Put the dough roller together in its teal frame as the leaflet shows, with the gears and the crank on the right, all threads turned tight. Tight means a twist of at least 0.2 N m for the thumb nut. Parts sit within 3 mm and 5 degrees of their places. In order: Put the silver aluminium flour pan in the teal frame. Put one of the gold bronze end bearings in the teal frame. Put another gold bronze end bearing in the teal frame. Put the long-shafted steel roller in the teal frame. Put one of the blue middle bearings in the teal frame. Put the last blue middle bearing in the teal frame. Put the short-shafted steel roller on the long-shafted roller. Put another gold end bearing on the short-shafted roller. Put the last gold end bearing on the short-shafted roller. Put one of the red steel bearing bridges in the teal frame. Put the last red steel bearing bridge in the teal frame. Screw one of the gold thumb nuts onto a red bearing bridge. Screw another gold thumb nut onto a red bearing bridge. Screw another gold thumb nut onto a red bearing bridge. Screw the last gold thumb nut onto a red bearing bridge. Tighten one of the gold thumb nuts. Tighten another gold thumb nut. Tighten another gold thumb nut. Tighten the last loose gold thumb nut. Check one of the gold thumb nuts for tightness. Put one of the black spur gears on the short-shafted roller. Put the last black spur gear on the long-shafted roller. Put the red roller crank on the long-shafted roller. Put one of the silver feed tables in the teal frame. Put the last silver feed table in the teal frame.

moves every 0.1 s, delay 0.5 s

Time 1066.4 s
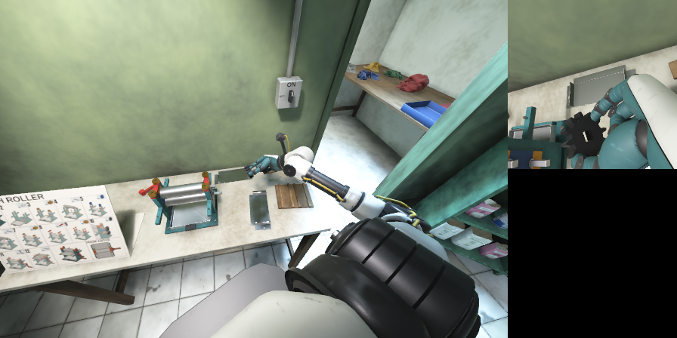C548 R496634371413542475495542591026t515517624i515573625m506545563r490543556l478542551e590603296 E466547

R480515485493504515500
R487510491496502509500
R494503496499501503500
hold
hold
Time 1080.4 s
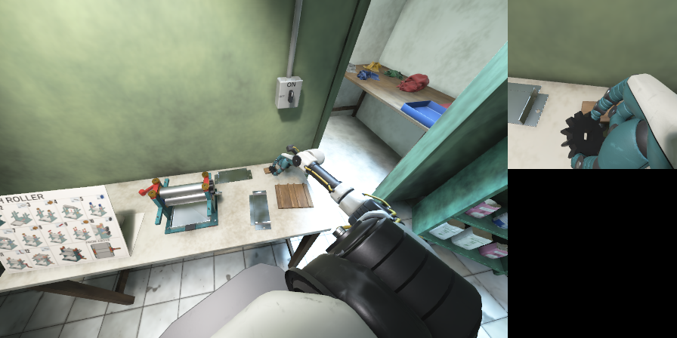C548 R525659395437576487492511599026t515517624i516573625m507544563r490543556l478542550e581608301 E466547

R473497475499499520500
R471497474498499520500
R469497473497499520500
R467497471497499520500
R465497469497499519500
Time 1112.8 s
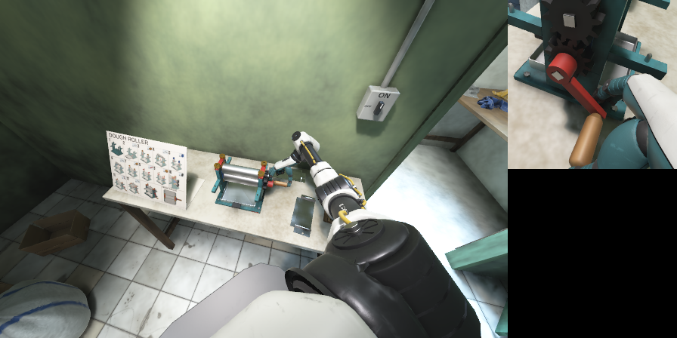C548 R532665379494591459403504522073t515503625i524592626m506592625r490543556l478542551e560604319 E466547

R498501493
R499501493499500500500
R499501494
R498501493
hold
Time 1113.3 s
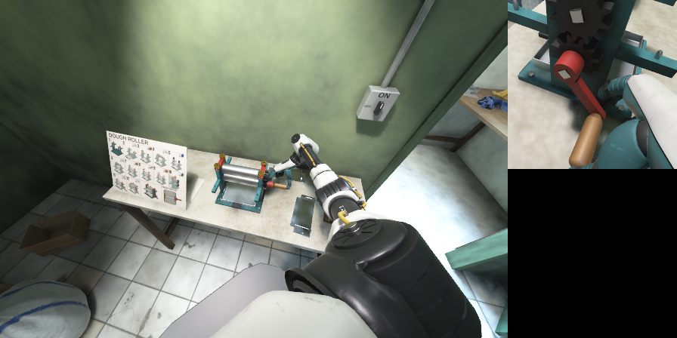C548 R531667377494590457402504522074t515503625i524592626m506592625r490543556l478542551e560605318 E466547

R499499497
R499498498500501500500
hold
hold
R500499499t501509500i500495500m499497500
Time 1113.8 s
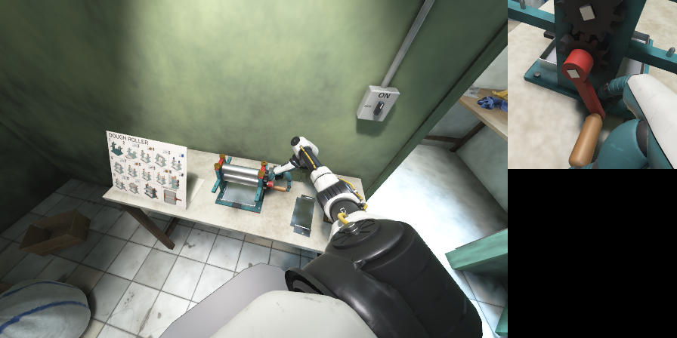C548 R531669375494589456402504522073t515503625i524592626m506592625r490543556l478542551e561607316 E466547

Rt500502500i500499500m500499500
Rt500498500i500502500m500502500
Rt500496500i500504500m500504500
hold
R499498498t500497500m500503500r500499501l500500501
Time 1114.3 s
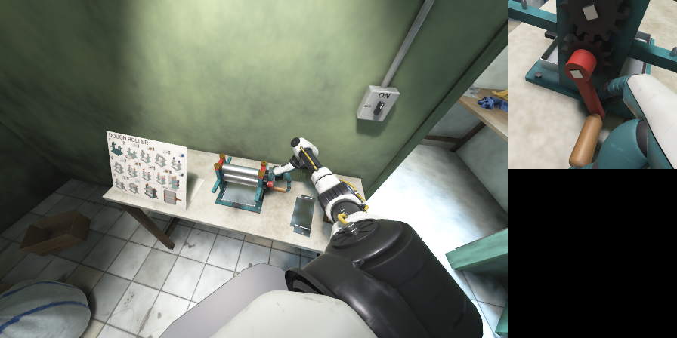C548 R531669374493589456403504522073t515503625i524592626m506592625r490543556l478542551e562607315 E466547

Rt500498500r500498503l501498503
Rr500498507l500499503
R500496499t500499500r500500505l501498505
R501493501i500501500m500500501r500499503l500499503
R503488503r500500502
R508482505r500500502l500500502
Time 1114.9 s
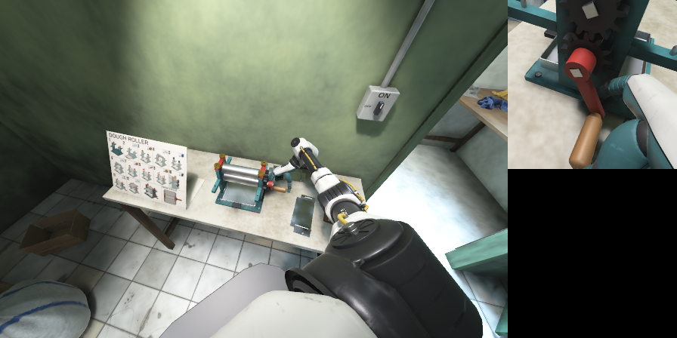C548 R531669374493589456403504522082t515499624i524596626m506596625r490543556l478542551e562607316 E466547

R510480505r500500502
R507486503r500500502
Rl501500502
R500498498r500499501
Rr500499501
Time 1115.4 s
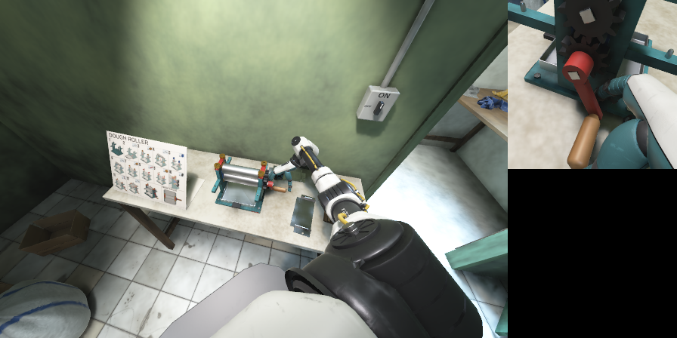C548 R531667375493589456403504522085t515497624i524597626m506597625r490541562l478539556e562606316 E466547

hold
R509500500505500499500
R522502502513500499500
R529505502517500499500
R529509501517500499500
R518511495512501499500
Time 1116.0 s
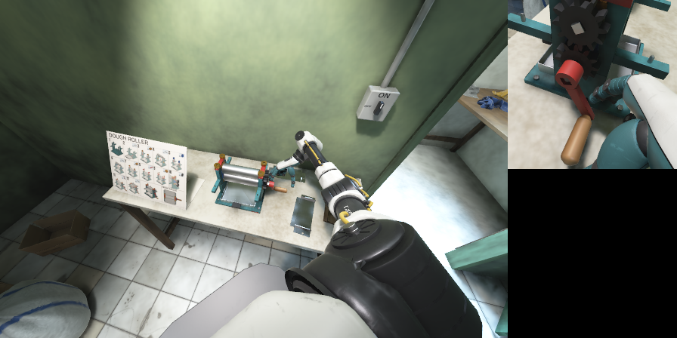C548 R534663377493589456403504522085t515497624i524597626m506597626r490540565l479539559e564604317 E466547

R505510488
R496508485502500500500
R495506487
R496504488
R497503489
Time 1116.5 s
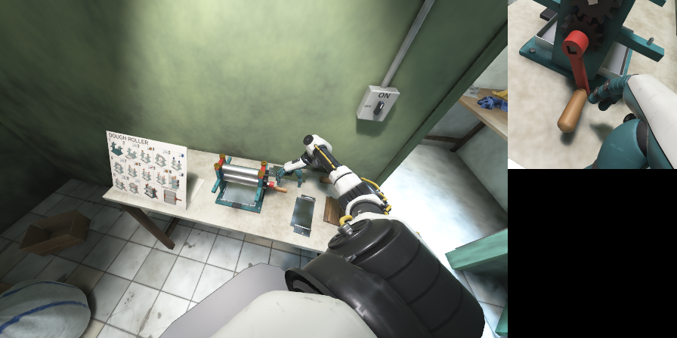C548 R544666379495597474403501523085t515497624i524597626m506597626r490540566l479539560e576602311 E466547

R498503488
R497502489
R497501488
R496500488
R497500491
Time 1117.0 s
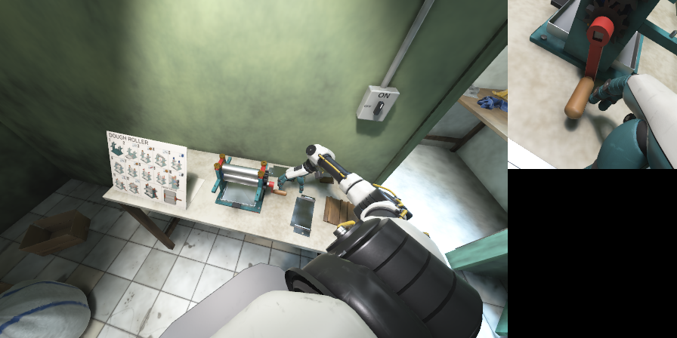C548 R545670374495598480403500523085t515497624i524597626m506597626r490540566l479539560e584602305 E466547

hold
R500499503
R502500510
R503491515
R503479517
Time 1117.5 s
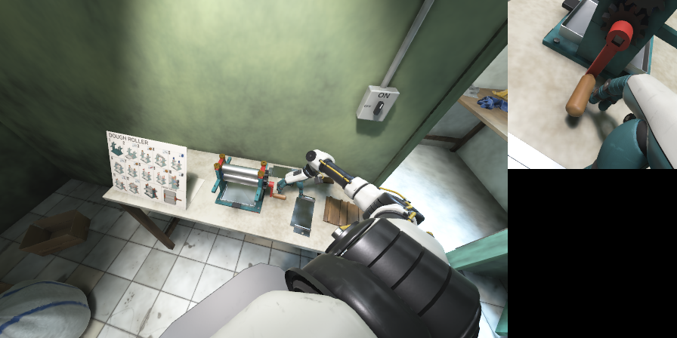C548 R544672368495598480403500523085t515497624i524597626m506597626r490540566l479539560e588600301 E466547

R503478513
R501488505
R500496500
hold
hold
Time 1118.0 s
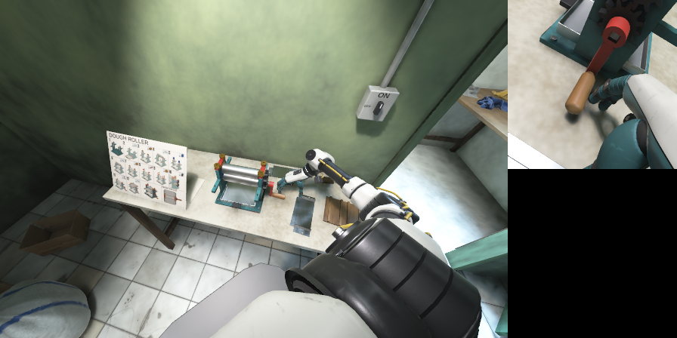C548 R544672371495598480403500523085t515497624i524597626m506597626r490540566l479539560e586601303 E466547

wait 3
R499499500
hold
hold
R499498499
hold
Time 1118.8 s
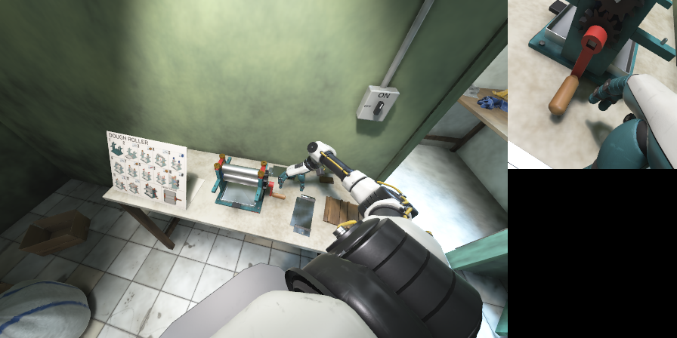C548 R545667375495598480403500523085t515497624i524597626m506597626r490540566l479539560e585599305 E466547

R499496497500501502500
R500490491499502508500
R500484485499504514500
R500482483499505517500
R498483483499505517500
R497485485499505517500
R493486487498504517500
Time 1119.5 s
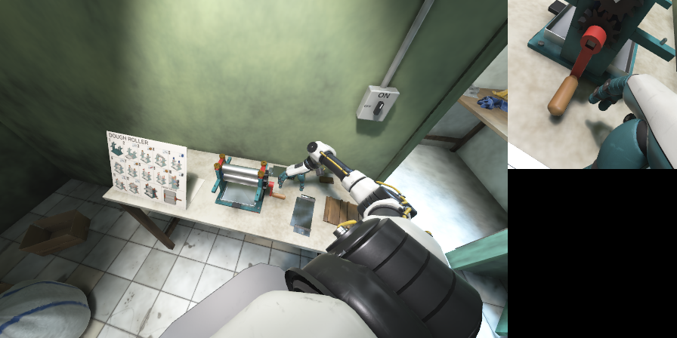C548 R545666375494598480403499524085t515497624i524597626m506597626r490540566l479539560e586599305 E466547

R487489491498504515500
R483492495499503511500
R488495498
hold
hold
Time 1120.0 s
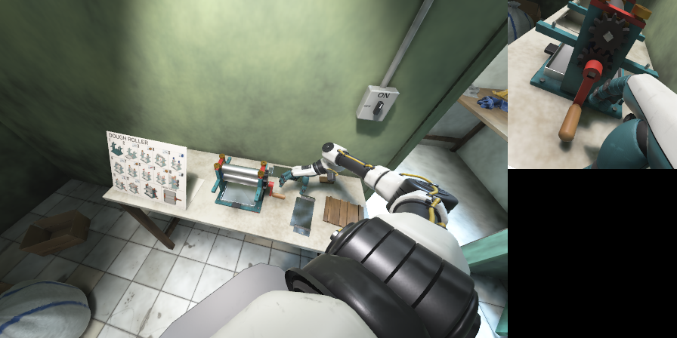C548 R543659367467592480409474531085t515497624i524597626m506597626r490540566l479539560e597586303 E466547

R499499499
hold
R497499499
R495498500
R494498501
